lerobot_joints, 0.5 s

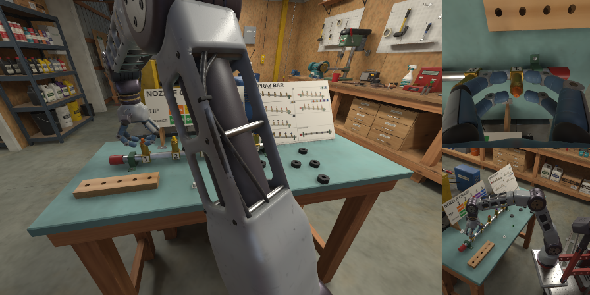R joints 7 22 86 -2 69 -61, 894 -84 95, 5 -4 -100, 59 81 -1, 25, tips 18 -21 130, 18 20 131, -18 21 130, -18 -21 130. Torso joints 225. Base. Head -47 27. Camera 313 123 366, 61 -65 -46, -73 -68 0
{"j1.pos": 7.4, "j2.pos": 22.1, "j3.pos": 85.7, "j4.pos": -2.2, "j5.pos": 69.2, "j6.pos": -60.8, "grip.pos": 20, "thumb_x.pos": 18.4, "thumb_y.pos": -20.6, "thumb_z.pos": 130.4, "index_x.pos": 18.4, "index_y.pos": 20.2, "index_z.pos": 130.8, "middle_x.pos": -18.4, "middle_y.pos": 20.5, "middle_z.pos": 130.4, "ring_x.pos": -18.4, "ring_y.pos": -20.6, "ring_z.pos": 130.4, "t1.pos": 224.6, "forward.pos": 0.0, "left.pos": 0.0, "turn_left.pos": 0.0, "pan.pos": -46.8, "tilt.pos": 27.5}

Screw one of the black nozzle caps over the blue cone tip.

{"j1.pos": 7.4, "j2.pos": 21.5, "j3.pos": 82.6, "j4.pos": -2.2, "j5.pos": 72.8, "j6.pos": -61.0, "grip.pos": 19, "thumb_x.pos": 18.4, "thumb_y.pos": -20.5, "thumb_z.pos": 130.4, "index_x.pos": 18.4, "index_y.pos": 20.1, "index_z.pos": 130.8, "middle_x.pos": -18.4, "middle_y.pos": 20.7, "middle_z.pos": 130.3, "ring_x.pos": -18.4, "ring_y.pos": -20.4, "ring_z.pos": 130.4, "t1.pos": 224.6, "forward.pos": -0.1, "left.pos": -0.1, "turn_left.pos": 0.0, "pan.pos": -46.8, "tilt.pos": 27.5}
